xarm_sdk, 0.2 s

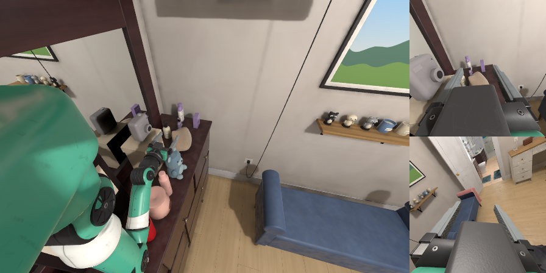R 353 -200 248, 96 0 -27, -15 -84 -52, 80. L 72 628 313, 26 96 -12, 96 -27 -11, 71. Base. Head 86 43. Camera 206 83 808, 5 73 -68, 100 -7 0
right.set_servo_cartesian([353.1, -199.9, 248.0, -117.4, -53.9, -67.4])
right.set_gripper_position(850)
left.set_servo_cartesian([71.9, 628.3, 313.1, -137.6, -81.0, 32.0])
left.set_gripper_position(752)
base.move(0.0, 0.0, 0.0)
head.move(85.9, 42.9)

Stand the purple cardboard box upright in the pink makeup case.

right.set_servo_cartesian([353.0, -199.8, 247.9, -117.4, -53.9, -67.4])
left.set_servo_cartesian([71.8, 628.4, 313.2, -137.7, -81.0, 32.2])
base.move(19.2, 56.2, -0.2)
